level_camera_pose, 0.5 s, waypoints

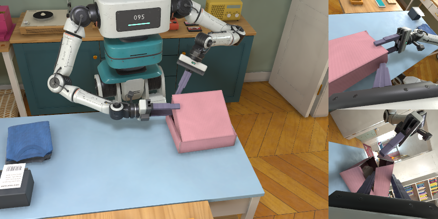R 92 907 1150, 99 4 16, 11 -88 -47, 55. L 103 877 1232, -39 82 -41, -92 -34 18, 0. Base. Camera 1788, 3 62 78, 100 -4 0
R523727538599504516511412453055 L526719558461582459408466518000 B500500500

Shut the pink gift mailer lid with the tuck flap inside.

R523727539599504517511412453051 L526722555463581456407468519004
